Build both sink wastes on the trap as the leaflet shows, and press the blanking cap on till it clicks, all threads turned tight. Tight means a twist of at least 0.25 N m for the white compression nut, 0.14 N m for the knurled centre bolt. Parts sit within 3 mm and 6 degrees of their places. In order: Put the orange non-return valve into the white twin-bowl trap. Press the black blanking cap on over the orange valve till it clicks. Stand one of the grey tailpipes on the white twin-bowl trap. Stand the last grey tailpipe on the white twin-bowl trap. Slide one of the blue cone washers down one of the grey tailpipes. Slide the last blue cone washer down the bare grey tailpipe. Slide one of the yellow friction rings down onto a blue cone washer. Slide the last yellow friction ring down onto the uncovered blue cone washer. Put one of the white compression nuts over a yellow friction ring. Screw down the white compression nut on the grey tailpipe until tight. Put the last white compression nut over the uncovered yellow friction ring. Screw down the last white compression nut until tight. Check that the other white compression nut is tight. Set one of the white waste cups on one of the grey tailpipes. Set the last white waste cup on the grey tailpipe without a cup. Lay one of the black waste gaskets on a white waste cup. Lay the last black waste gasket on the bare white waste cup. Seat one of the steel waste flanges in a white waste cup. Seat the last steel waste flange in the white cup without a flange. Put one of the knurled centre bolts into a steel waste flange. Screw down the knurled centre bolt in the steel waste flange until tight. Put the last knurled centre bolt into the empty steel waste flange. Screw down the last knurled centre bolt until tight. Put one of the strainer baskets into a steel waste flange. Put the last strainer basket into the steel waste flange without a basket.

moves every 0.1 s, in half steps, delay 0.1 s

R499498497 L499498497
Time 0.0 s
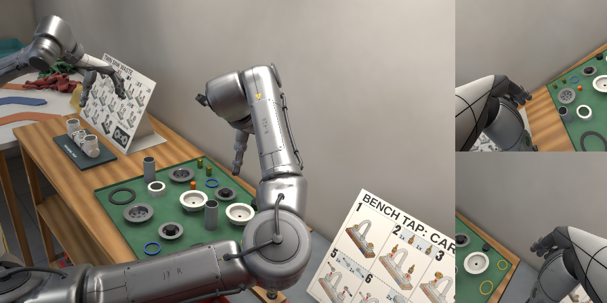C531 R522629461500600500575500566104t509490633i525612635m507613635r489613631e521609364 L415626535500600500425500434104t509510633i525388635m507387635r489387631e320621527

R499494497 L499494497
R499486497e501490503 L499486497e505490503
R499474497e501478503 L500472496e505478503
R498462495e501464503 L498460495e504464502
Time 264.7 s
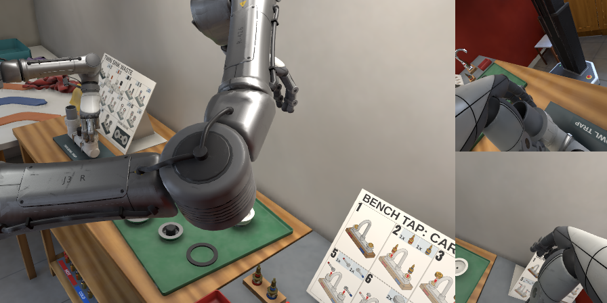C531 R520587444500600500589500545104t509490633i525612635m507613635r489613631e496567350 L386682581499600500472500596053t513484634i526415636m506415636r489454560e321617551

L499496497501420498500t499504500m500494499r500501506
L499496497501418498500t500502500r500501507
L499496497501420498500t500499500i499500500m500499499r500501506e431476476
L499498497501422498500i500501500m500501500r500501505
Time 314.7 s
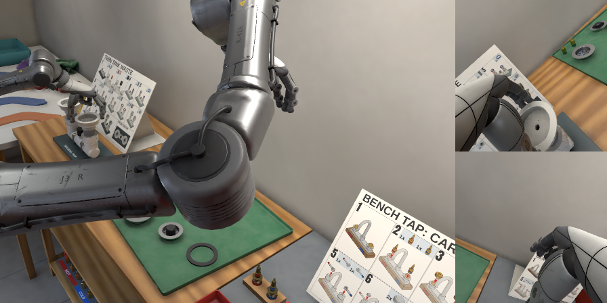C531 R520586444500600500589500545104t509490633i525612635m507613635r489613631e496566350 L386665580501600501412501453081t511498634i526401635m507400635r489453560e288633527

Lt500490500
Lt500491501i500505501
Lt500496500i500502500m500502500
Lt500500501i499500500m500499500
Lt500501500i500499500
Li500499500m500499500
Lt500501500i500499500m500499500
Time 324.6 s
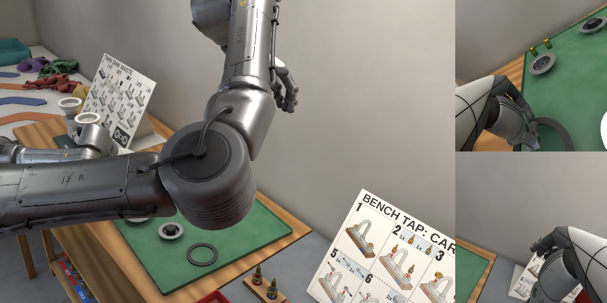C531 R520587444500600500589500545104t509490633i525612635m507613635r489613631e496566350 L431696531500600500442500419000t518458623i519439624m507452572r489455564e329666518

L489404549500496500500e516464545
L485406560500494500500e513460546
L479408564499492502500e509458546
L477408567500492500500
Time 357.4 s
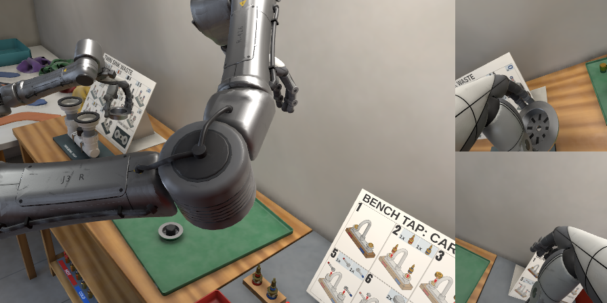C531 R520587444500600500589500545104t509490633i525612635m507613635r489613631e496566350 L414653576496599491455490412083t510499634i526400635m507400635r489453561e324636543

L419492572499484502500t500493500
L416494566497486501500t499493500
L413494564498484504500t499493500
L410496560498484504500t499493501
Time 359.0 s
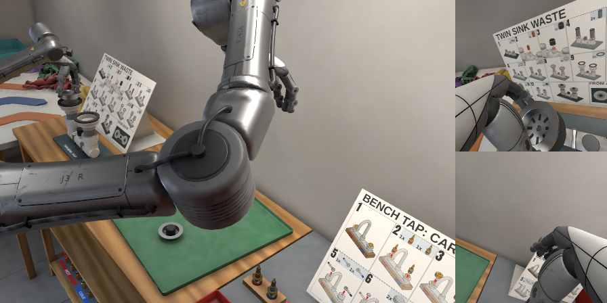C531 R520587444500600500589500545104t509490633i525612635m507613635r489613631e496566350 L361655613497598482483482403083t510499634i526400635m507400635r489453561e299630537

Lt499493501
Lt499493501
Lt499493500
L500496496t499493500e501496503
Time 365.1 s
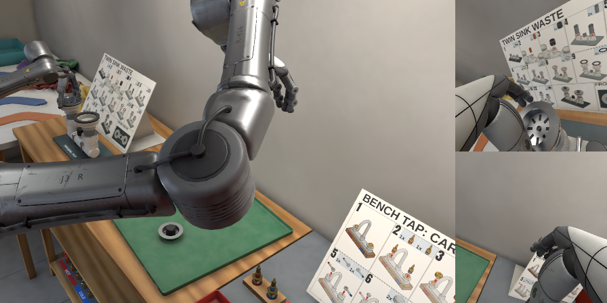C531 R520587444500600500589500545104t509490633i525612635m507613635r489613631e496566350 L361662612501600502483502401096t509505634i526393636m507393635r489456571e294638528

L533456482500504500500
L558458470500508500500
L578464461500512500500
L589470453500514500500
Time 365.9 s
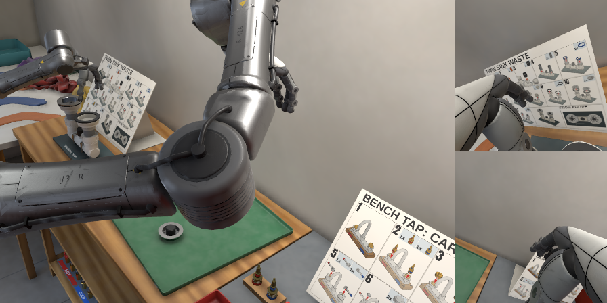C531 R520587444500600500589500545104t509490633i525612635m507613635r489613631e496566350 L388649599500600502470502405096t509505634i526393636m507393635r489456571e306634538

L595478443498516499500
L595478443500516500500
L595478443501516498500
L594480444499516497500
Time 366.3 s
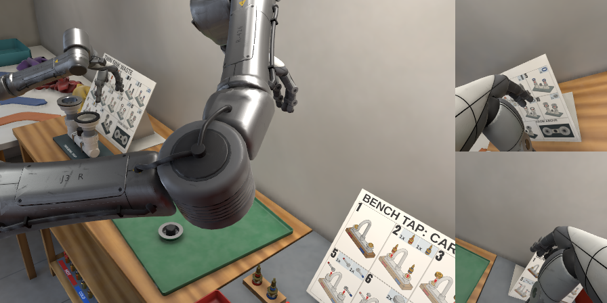C531 R520587444500600500589500545104t509490633i525612635m507613635r489613631e496566350 L408645588500600502459502409096t509505634i526393636m507393635r489456571e319632544

L594484444498516499500
L596490445498516499500
L596496445499518497500
L595506447499516497500
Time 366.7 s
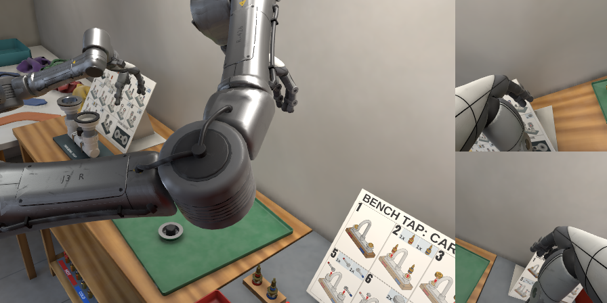C531 R520587444500600500589500545104t509490633i525612635m507613635r489613631e496566350 L429642577500600501449501414096t509505634i526393636m507393635r489456571e336632548

L593520446499516497500
L588538448500514500500
L580552450500512500500
L574564452499512497500
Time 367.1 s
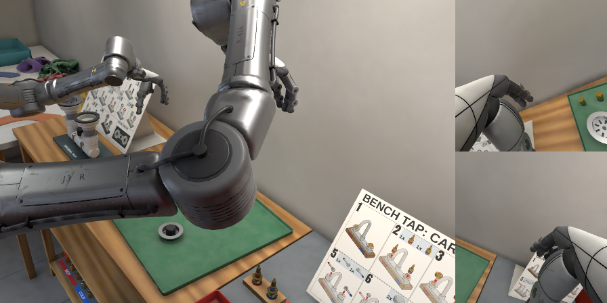C531 R520587444500600500589500545104t509490633i525612635m507613635r489613631e496566350 L448647566500600501440501420096t509505634i526393636m507393635r489456571e352635546

L572570453499512497500
L565576456501510498500
L557582458501510498500e534534471
L543592467e521536470
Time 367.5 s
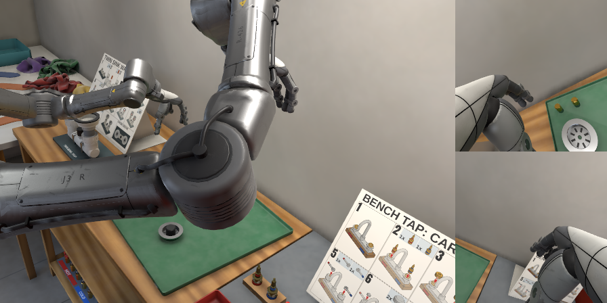C531 R520587444500600500589500545104t509490633i525612635m507613635r489613631e496566350 L464661557500600501434501425096t509505634i526393636m507393635r489456571e363642541

L528594479499504497500
L511588488
L501576494501502498500
L496556498
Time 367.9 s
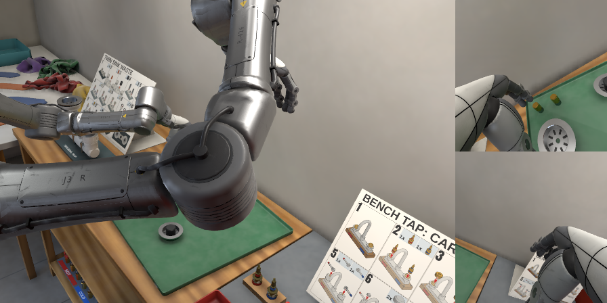C531 R520587444500600500589500545104t509490633i525612635m507613635r489613631e496566350 L471680552500600501431501428096t509505634i526393636m507393635r489456571e366649535

L496538498
L497518501
hold
hold
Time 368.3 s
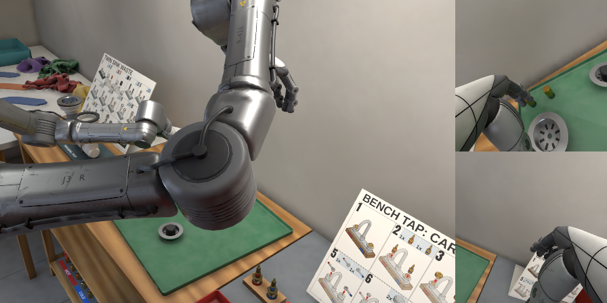C531 R520587444500600500589500545104t509490633i525612635m507613635r489613631e496566350 L471689552501600501430501428096t509505634i526393636m507393635r489456571e365653532

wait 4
L497498501
hold
L496498498
hold
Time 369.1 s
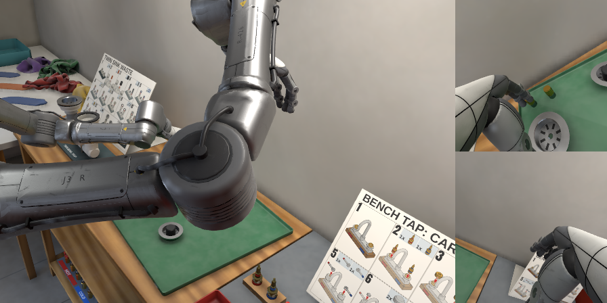C531 R520587444500600500589500545104t509490633i525612635m507613635r489613631e496566350 L471689552501600501430501428096t509505634i526393636m507393635r489456571e364653532

L499500497
L499510497
L499520497
L499532497
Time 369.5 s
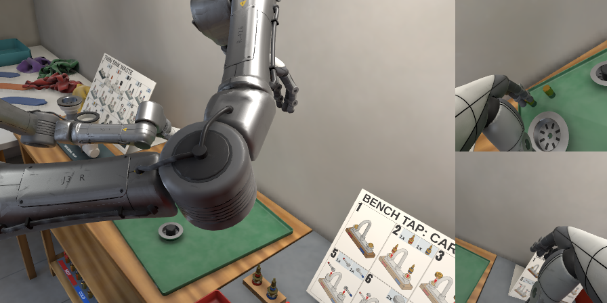C531 R520587444500600500589500545104t509490633i525612635m507613635r489613631e496566350 L471690552501600501430501428096t509505634i526393636m507393635r489456571e364653532

L499538497
L498538499
L498532499
L498524499
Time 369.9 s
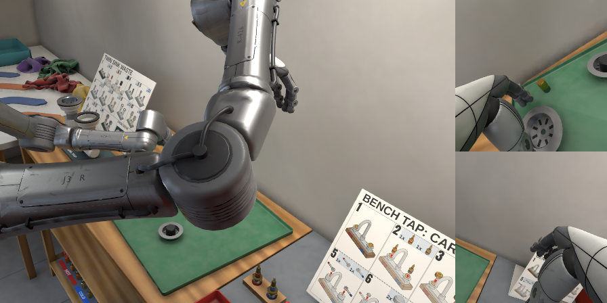C531 R520587444500600500589500545104t509490633i525612635m507613635r489613631e496566350 L471698552501600501430501428096t509505634i526393636m507393635r489456571e364656530

L497516496
hold
hold
L498498499
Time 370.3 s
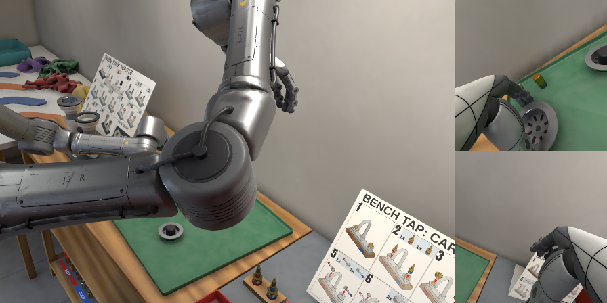C531 R520587444500600500589500545104t509490633i525612635m507613635r489613631e496566350 L471702552501600501430501428096t509505634i526393636m507393635r489456571e364657528

Lt501497500i499503500m500503500
Lt501495500i499504500m500505500
L498498499i500504500
Lt501495500i500504500m500505500
Lt501495500i500504500m500505500
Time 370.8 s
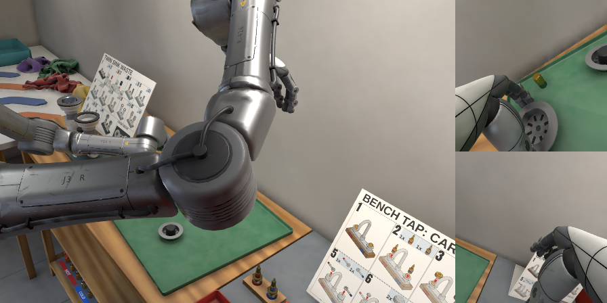C531 R520587444500600500589500545104t509490633i525612635m507613635r489613631e496566350 L471702552501600501430501428086t510500634i526398636m507398635r489456571e364657528

Lt500499500i500504500m500505500
Lt500498500i500499500m500501500
Lt500492501i500501500m500502500r500500499
Lt501489501i500502500m500502500r500500497
Lt500490501m500504500
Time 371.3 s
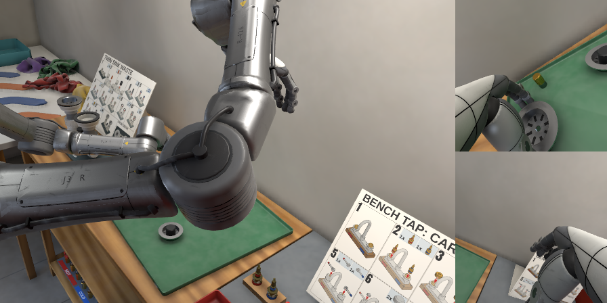C531 R520587444500600500589500545104t509490633i525612635m507613635r489613631e496566350 L471702552501600501430501428084t510500634i526399636m507399635r489456571e364657528

Lt500491501i500504501m500505500r500500497
Lt500492501r500500497
Lt500492501r500500497
Lt500492500r500500497
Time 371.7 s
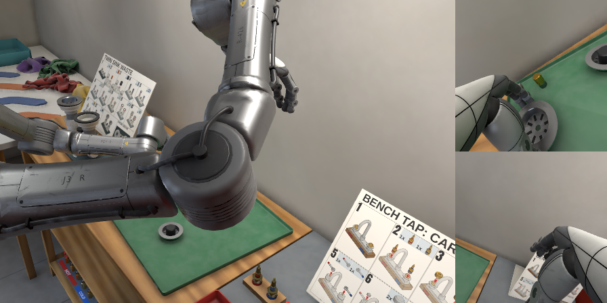C531 R520587444500600500589500545104t509490633i525612635m507613635r489613631e496566350 L471702552501600501430501428083t511498634i526399636m507398635r489456567e364657528

hold
L498492499t500492500r500499497e506492506
L498480499t500492501
L498460499t500492501r500499498
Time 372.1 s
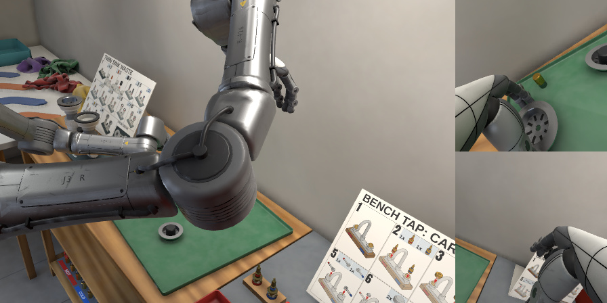C531 R520587444500600500589500545104t509490633i525612635m507613635r489613631e496566350 L471701552501600501430501428083t511498634i526399636m507398635r489456564e363657529

L499442497t500491501r500499498
L499424497t500491500
L496406498t500491500r500499499
L490396501t500492500e513462530
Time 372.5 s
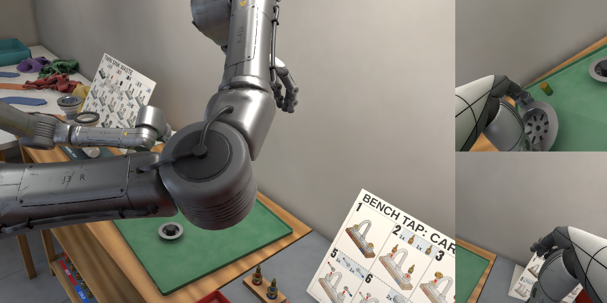C531 R520587444500600500589500545104t509490633i525612635m507613635r489613631e496566350 L471691552501600501430502428083t511498634i526399636m507399635r489455561e364653532

L479392505499498502500t500492501e507458533
L459398512497496501500t500492501e493460533
L437414520496492503500t500491501e471466532
L416434525495490504500t500491500
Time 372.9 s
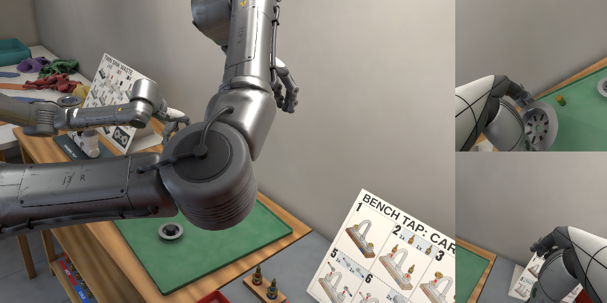C531 R520587444500600500589500545104t509490633i525612635m507613635r489613631e496566350 L467670553501600501431501427083t511498634i526400636m507399635r489454561e363646538

L401454528495490504500t500491500
L396468527495490504500t500492500
L392474527494488506500t500492501
L393474526494488506500t500492501
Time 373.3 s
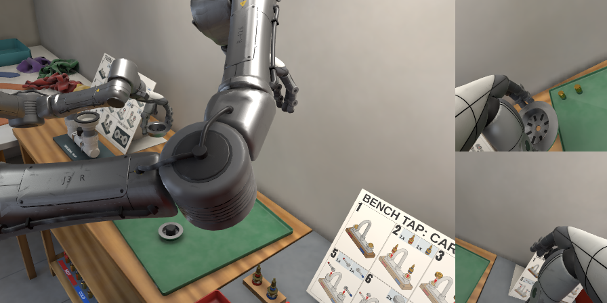C531 R520587444500600500589500545104t509490633i525612635m507613635r489613631e496566350 L448659559500600498437498423083t511498634i526399636m507399635r489454561e349642543

L394476526494488506500t500491501
L393476528494486506500t500491500
L391478532494486506500t500491500
L392480534494486506500t500492500
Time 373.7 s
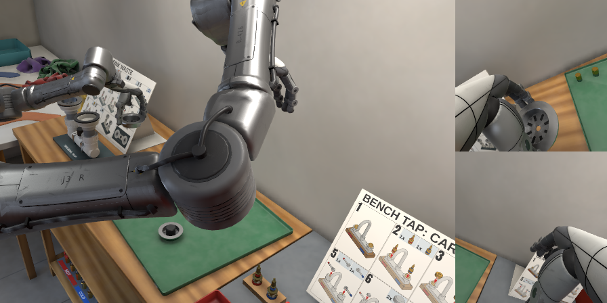C531 R520587444500600500589500545104t509490633i525612635m507613635r489613631e496566350 L426654564497600494444494417083t511498634i526399636m507399635r489454561e331638544

L395486538493484508500t500492501
L397490542492484507500t500492501
L401494544493484505500t500491501
L410498540495486504500t500491500
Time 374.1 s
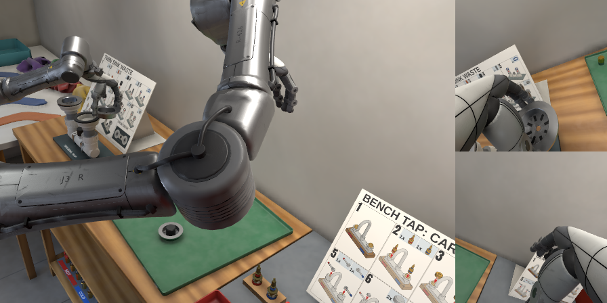C531 R520586444500600500589500545104t509490633i525612635m507613635r489613631e496566350 L404651572495599489453488412083t511498634i526400636m507399635r489454561e314634541

L422500535495488504500t500491500
L444506524496490503500t500492500
L468514512
L484516505501498503500
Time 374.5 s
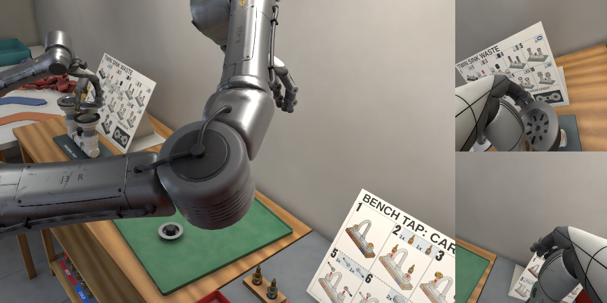C531 R520586444500600500589500545104t509490633i525612635m507613635r489613631e496566350 L388652580495599484461483409083t511498634i526399636m507399635r489454561e304633537

Lt500492501
Lt500491501
Lt500491501
Lt500491501
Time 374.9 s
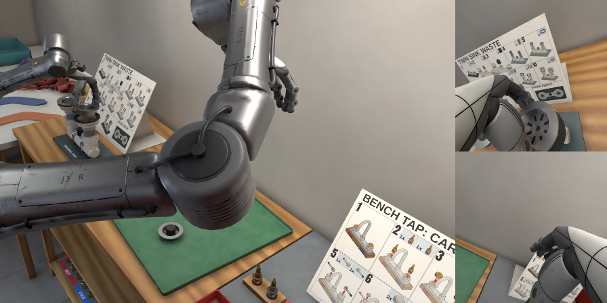C531 R520587444500600500589500545104t509490633i525612635m507613635r489613631e496566350 L386654581494599484462483409083t511498634i526399636m507399635r489454561e302634536

Lt500492500
L499498497t500492500
L500498496
hold
hold
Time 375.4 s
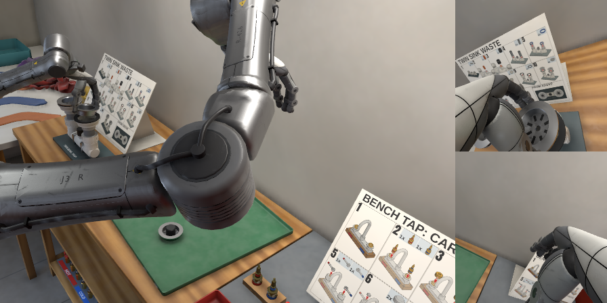C531 R520587444500600500589500545104t509490633i525612635m507613635r489613631e496566350 L386654581494599484462483409083t511498634i526399636m507399635r489454561e302634536

hold
L498500495
L498502495498500499500
L498502495
L497504496
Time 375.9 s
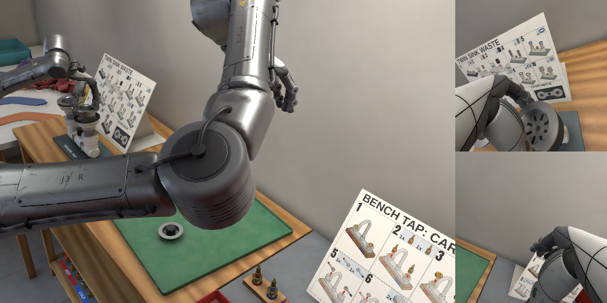C531 R520587444500600500589500545104t509490633i525612635m507613635r489613631e496566350 L386655580494598484462483409083t511498634i526399636m507399635r489454561e302634536

L499506497
L499508497
L500504500
L501500503
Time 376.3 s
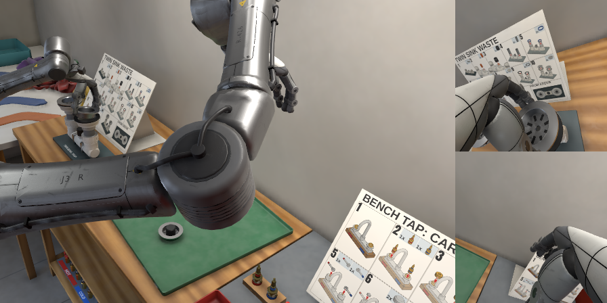C531 R520587444500600500589500545104t509490633i525612635m507613635r489613631e496566350 L386657580494598483462482409083t511498634i526400636m507399635r489454561e302635535

L503496504
L503498504502500501500
L498500499511500497500
L497502494520500493500
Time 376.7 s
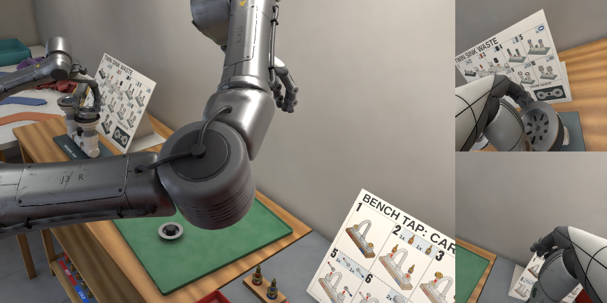C531 R520587444500600500589500545104t509490633i525612635m507613635r489613631e496566350 L387657582494599485462483409083t511498634i526399636m507399635r489454561e303635536

L495504488524500490500
L495504488525500488500
L495502488527500488500
L495500488527500488500
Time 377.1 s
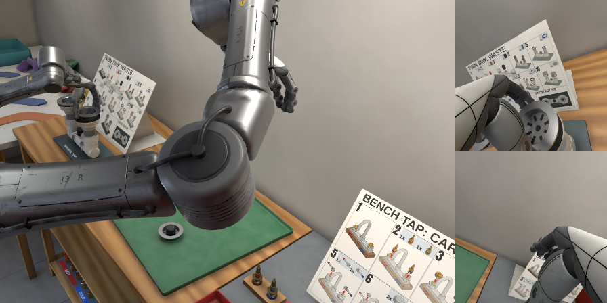C531 R520586444500600500589500545104t509490633i525612635m507613635r489613631e496566350 L386658581501600502462502408083t511498634i526400636m507399635r489454561e298639530

L497500489518500492500
L499500490e493502492
L498498492e499496502
L497498494499500502500
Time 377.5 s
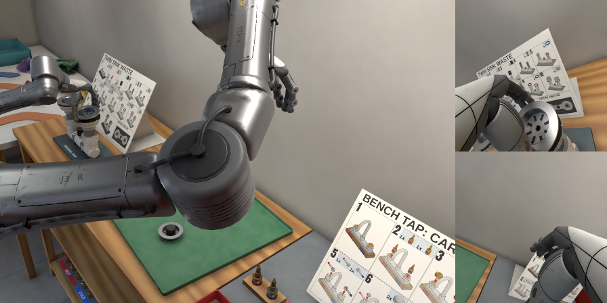C531 R520586444500600500589500545104t509490633i525612635m507613635r489613631e496566350 L386659580506599513462514408083t511498634i526400636m507399635r489454561e294643524

L499500497494500503500
L501500503485500506500
L502500505485500507500
L501500503487500507500
